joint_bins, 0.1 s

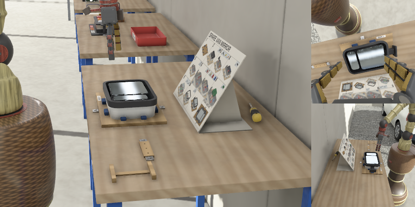R joints -7 1 9 120 -4 46 42, 472 44 218, 6 -4 -100, 53 85 0, 132. Torso joints 229. Base. Camera -339 -1538 658, 50 80 -33, 85 -53 1

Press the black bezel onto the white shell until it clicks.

done
